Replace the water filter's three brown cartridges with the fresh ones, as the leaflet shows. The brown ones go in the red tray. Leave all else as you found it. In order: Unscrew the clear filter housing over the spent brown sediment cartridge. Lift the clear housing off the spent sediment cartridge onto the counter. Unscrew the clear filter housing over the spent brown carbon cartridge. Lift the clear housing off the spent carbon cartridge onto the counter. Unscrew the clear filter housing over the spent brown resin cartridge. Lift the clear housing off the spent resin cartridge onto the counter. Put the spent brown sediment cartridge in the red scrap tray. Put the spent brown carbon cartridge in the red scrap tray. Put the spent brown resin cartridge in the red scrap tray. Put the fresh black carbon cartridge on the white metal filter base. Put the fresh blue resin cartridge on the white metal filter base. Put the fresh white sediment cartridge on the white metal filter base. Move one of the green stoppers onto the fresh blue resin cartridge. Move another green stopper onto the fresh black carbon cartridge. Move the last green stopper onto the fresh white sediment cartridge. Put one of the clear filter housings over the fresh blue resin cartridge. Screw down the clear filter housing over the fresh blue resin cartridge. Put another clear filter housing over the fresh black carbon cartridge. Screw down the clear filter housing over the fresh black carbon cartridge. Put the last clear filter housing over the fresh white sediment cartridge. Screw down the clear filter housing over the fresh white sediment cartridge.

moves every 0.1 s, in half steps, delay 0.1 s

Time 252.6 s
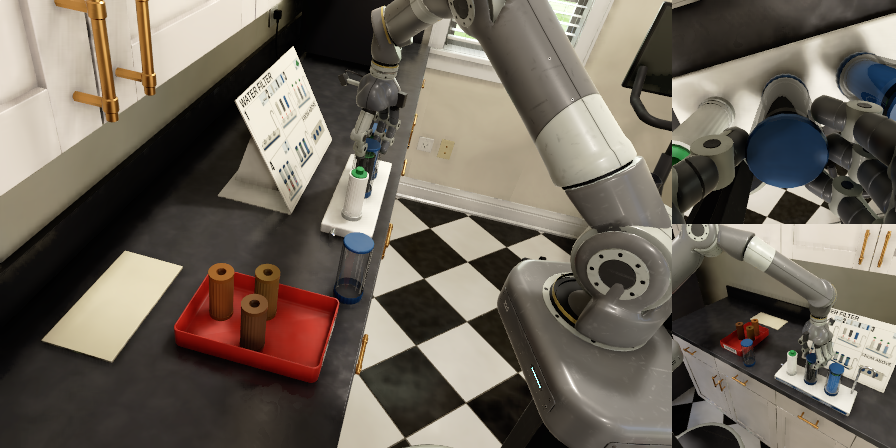C537 R540640517500600500560500580053t500463676i530528677m500539679r470527677e557532427

R503502499501604498500r500501500
R503500499500606500500t500508498m500488498
R503500499500606500500
R504502498500604500500
R502502497500604500500t500511498r500499500
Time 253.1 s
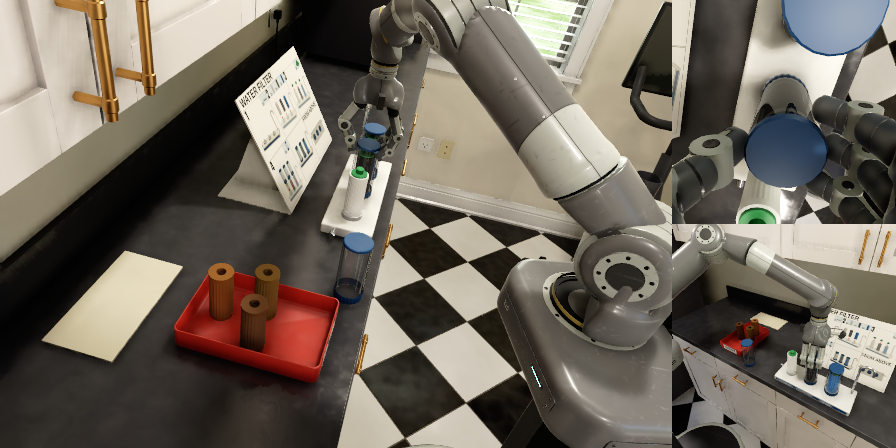C537 R540640517500600500598500480054t500462676i530529677m500539679r470528677e544541423

R502502497500604500500t500512498i500499500m500488498
R502502497500604500500t500513497r500498500
R502500497500604500500
R502502497500604500500t500512497
R500502496499602502500t500509498m500491498r500500499
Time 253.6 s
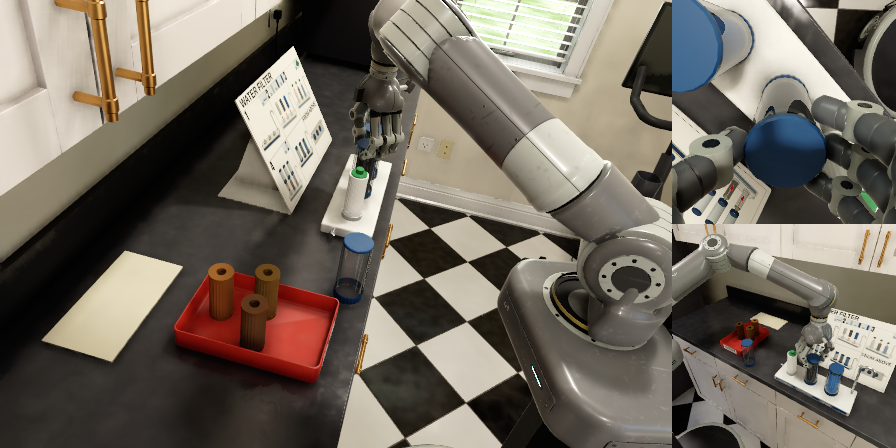C537 R540641517500600501534501406053t500462676i530528677m500539679r470527677e535551420

R500500496499584502500t500503500m500497500r500501500
R499500497500562500500t500499500i500501500m500501500
R499502497498534499500t500498500i500503500m500502500r500503500
Rt500497500i500504500m500503500r500504500
R501500498500500500500t500497500i500505500m500505500r500505500
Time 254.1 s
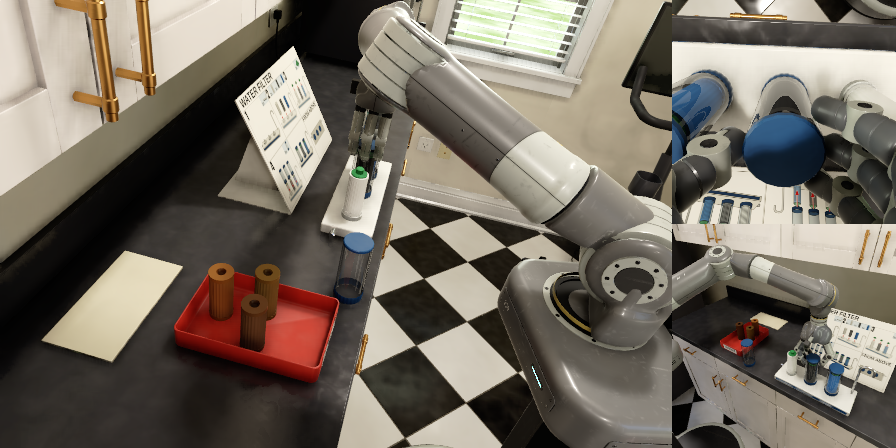C537 R540641517500600500476500403057t500459676i530528677m500539679r470528677e532557419

Rt500493500i500512501m500506500r500513501
Ri500511501m500502499
Rt500496500i500509501r500510501
R502502501500496500500t500500499
R500500500500474500500m500499500
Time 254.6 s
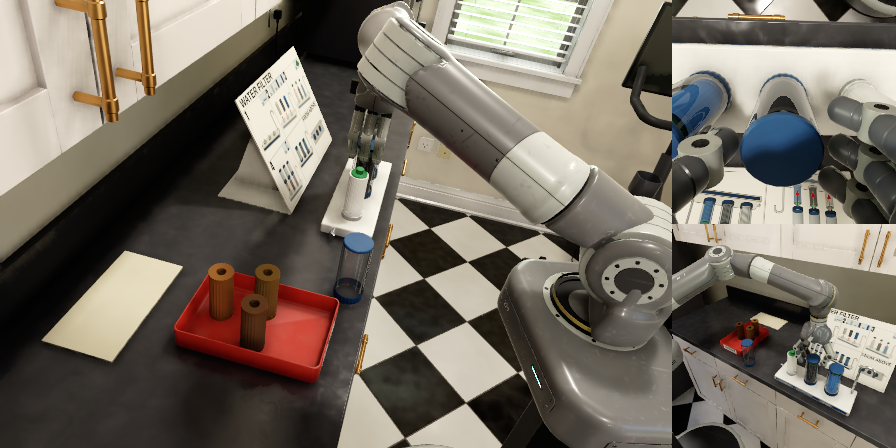C537 R540641517500600500476500403067t500453676i530541678m500544678r470541678e532557419

R500500500500446500500i500501500
R501498498500422500500t500501500
R501498498500406500500
R500498500500400500500
R500500500500398500500
